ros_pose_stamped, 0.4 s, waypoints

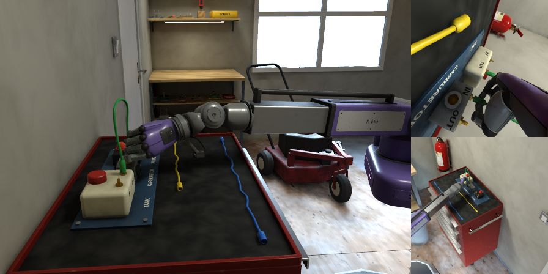R 758 575 75, 94 14 -32, -13 99 5, 0, tips 18 37 104, 19 57 103, 7 32 70, -8 28 64, -17 31 57. Camera 334 1229 363, 30 -90 -31, -95 -32 -1
pose: {position: {x: 0.7581, y: 0.5749, z: 0.0748}, orientation: {x: -0.039, y: 0.810, z: 0.057, w: 0.582}}
gripper: {position: 0.0000}
thumb: {thumb_x: 0.0176, thumb_y: 0.0371, thumb_z: 0.1039}
index: {index_x: 0.0190, index_y: 0.0574, index_z: 0.1034}
middle: {middle_x: 0.0073, middle_y: 0.0322, middle_z: 0.0699}
ring: {ring_x: -0.0078, ring_y: 0.0285, ring_z: 0.0643}
little: {little_x: -0.0171, little_y: 0.0311, little_z: 0.0565}

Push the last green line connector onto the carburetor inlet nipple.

pose: {position: {x: 0.7579, y: 0.5736, z: 0.0671}, orientation: {x: -0.036, y: 0.809, z: 0.061, w: 0.584}}
gripper: {position: 0.0003}
thumb: {thumb_x: 0.0212, thumb_y: 0.0552, thumb_z: 0.0914}
index: {index_x: 0.0230, index_y: 0.0410, index_z: 0.0919}
middle: {middle_x: 0.0072, middle_y: 0.0319, middle_z: 0.0706}
ring: {ring_x: -0.0079, ring_y: 0.0285, ring_z: 0.0631}
little: {little_x: -0.0167, little_y: 0.0312, little_z: 0.0572}
